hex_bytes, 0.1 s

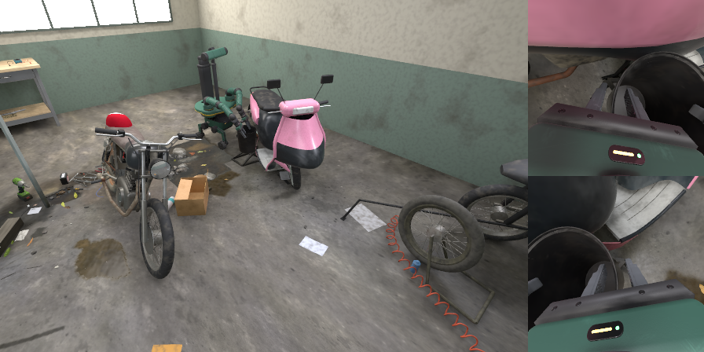R -204 1397 2894, 52 85 0, -18 10 -98, 42. L -158 1395 3114, 48 86 -18, -20 -9 -97, 40. Base. Camera 1786, 0 56 83, 100 -1 0

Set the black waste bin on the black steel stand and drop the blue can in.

8287DC7378028118039C882180B7628008008009A8800800800
